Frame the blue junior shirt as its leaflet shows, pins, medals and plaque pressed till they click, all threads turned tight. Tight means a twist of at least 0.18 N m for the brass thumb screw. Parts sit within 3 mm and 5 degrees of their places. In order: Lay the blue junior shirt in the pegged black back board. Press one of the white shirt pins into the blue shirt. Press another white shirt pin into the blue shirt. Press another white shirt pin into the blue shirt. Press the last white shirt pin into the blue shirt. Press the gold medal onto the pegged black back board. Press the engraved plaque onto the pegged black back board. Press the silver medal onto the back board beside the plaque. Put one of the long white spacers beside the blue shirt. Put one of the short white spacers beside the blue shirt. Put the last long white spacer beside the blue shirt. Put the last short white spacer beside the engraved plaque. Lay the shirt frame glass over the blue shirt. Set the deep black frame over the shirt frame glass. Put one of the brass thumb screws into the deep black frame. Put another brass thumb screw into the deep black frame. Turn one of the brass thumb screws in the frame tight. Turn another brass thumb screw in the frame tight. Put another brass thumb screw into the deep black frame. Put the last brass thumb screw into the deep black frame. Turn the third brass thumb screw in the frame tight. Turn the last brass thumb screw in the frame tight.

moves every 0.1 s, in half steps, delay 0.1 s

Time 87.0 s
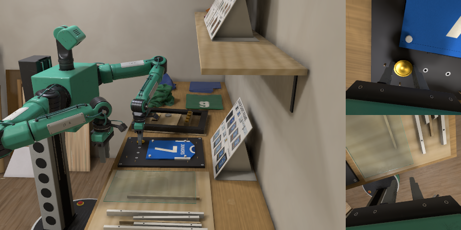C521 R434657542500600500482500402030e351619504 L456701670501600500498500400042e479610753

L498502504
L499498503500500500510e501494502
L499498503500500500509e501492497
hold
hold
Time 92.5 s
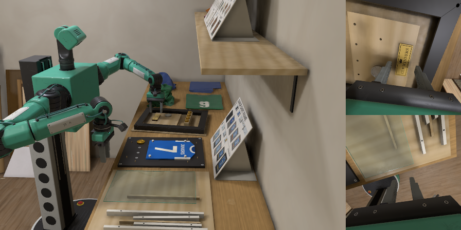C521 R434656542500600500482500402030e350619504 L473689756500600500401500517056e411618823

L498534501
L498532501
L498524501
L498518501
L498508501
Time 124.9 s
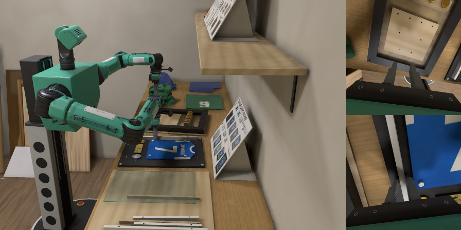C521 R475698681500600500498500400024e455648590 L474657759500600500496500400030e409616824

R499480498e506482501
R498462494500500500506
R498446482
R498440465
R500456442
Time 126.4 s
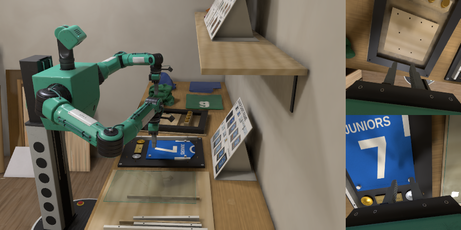C521 R477685625500600501499501400030e434639539 L474657759500600500496500400030e409616824

R502500391e439482433
R502500391e438482438
R503498388500498500500
R503498388
R501500389
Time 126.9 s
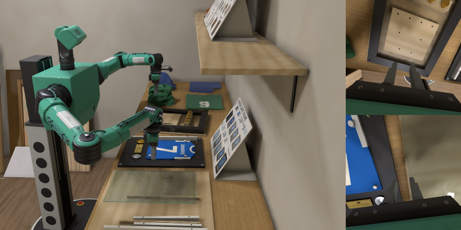C521 R478685598500600501499501400030e419636525 L474657759500600500496500400030e409616824

R501500389
R503498388
R502498391e447486470
R502500391e453486476
R504500390e458486480
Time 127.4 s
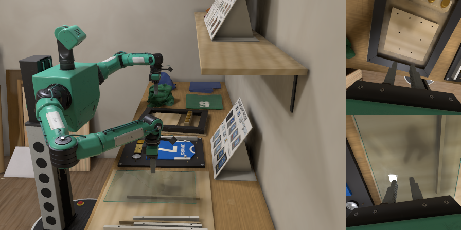C521 R479685568500600501500501400030e402633514 L474656759500600500496500400030e409616824

R501500389
R501498389
R501498389499498498500
R504498390
R503498392
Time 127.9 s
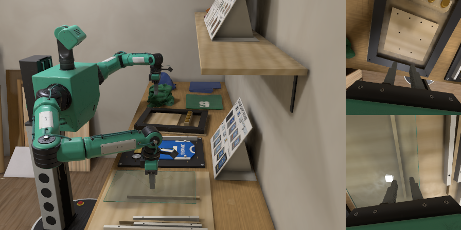C521 R481686538500600501500501400030e391630510 L474656759500600500496500400030e409616824

R502500398
R502502405e499492498
R501510422
R500516442
R498520465
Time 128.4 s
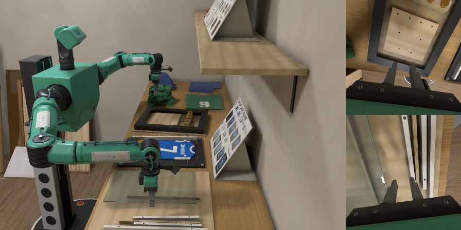C521 R482687511500600501501501400030e388629509 L474656759500600500496500400030e409616824

R500514481
R499506491
hold
hold
hold
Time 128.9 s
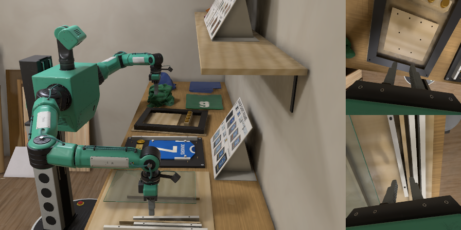C521 R482690506500600501501501400030e388630509 L474656759500600500496500400030e409616824

hold
hold
R498498504
R499498506
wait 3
R513504501
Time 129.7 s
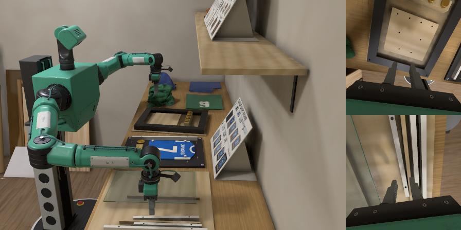C521 R482690506500600500501500400030e388630509 L474656759500600500496500400030e409616824

R529512500
R536518500
R538520499
R529520500
R520520501
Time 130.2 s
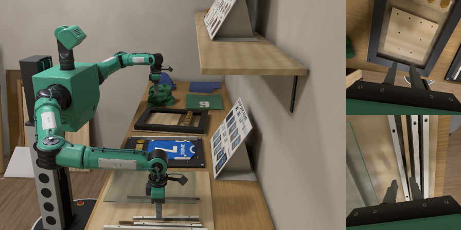C521 R489694506500600501501501400030e396632512 L474656759500600500496500400030e409616824

R512518499
R506514501
R501508502
R500500500
R500498500
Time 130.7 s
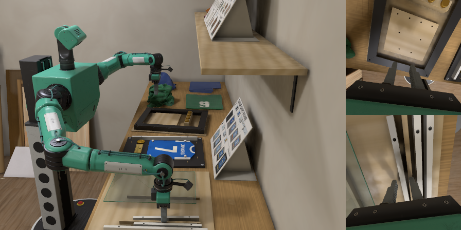C521 R493699506500600500501500400030e400635514 L474656759500600500496500400030e409616824

R500498500500500500470
R498498501
hold
hold
hold
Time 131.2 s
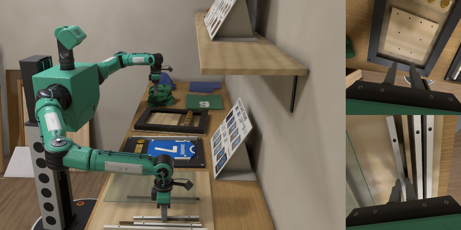C521 R493699506500600500501500400011e400635514 L474656759500600500496500400030e409616824

hold
R498480501
R498458501
R501438509
R504430521500498500500e507472500
R508436538500494500500
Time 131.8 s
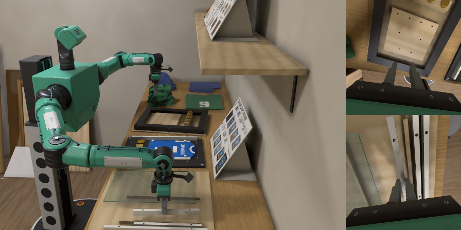C521 R494689507500600500501500400011e400632513 L474656759500600500496500400030e409616824

R514452553500486500500
R521476575500476500500
R526492593500470500500
R528500604500466500500
R527498607500464500500e548502526
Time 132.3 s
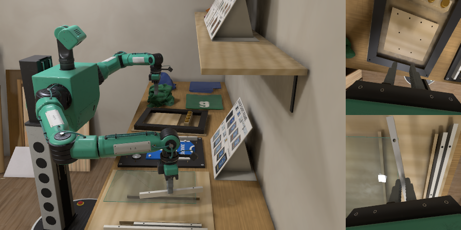C521 R499681527500600500520500402011e405629515 L474656759500600500496500400030e409616824

R527498607500464500500e550502529
R527498607500464500500e553502532
R527500607502464499500e552504535
R529498606502466499500e555504540
R529498606500466500500e560504547
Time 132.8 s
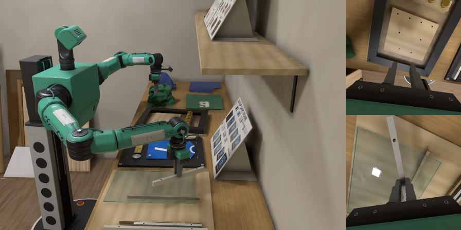C521 R507681556500600500552500415011e417630523 L474656759500600500496500400030e409617824

R527498607500464500500e560506551
R526498605502464499500e556506552
R528500604502464499500e556502556
R528500604500464500500
R529498606500464500500
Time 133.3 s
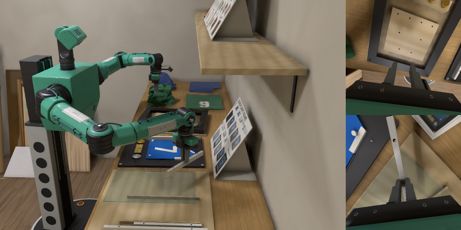C521 R515681585500600500577500437011e432631536 L474657759500600500496500400030e409617824

R529498606502466499500
R528498604502466499500
R528498604501464497500e550494580
R528498604501464497500e549490585
R528498604500464500500
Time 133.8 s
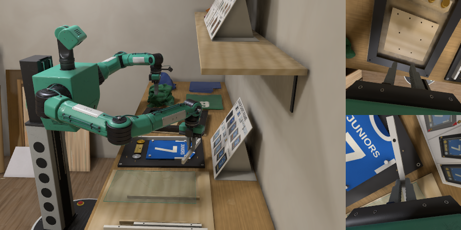C521 R523682614500600500594500466011e447631556 L474656759500600500496500400030e409616824

R528500604500466500500
R526502598501468497500
R523510586501472497500
R517522566502482499500
R511530546502490499500
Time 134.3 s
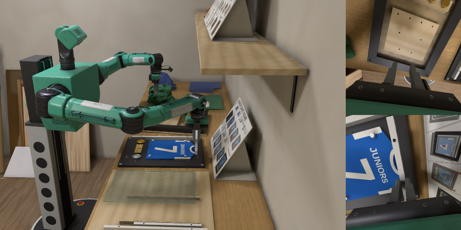C521 R531684642500600500600500496011e457631584 L474657759500600500496500400030e409616824

R505528526
R502518513
R501508504
hold
hold
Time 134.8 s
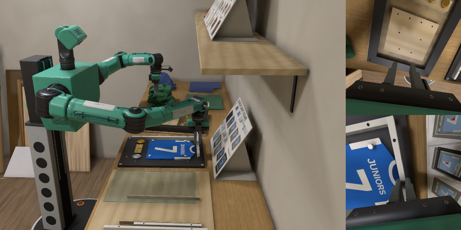C521 R533689646500600501600500497011e458633588 L474657759500600500496500400030e409616824

hold
hold
R496498498
R495498496
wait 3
R495506496e503498505
